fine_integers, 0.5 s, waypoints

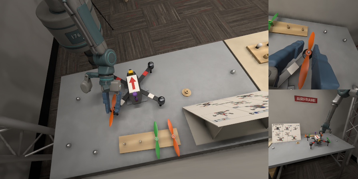R 715 -16 110, 62 -38 -69, -52 -85 1, 30. Base. Camera 968 73 684, -45 10 -89, 45 89 -12
71488,-1586,10953,25982,-7267,11144,2963,0,0,0

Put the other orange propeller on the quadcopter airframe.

70829,-1190,16776,25992,-7279,11140,2963,50,65,1
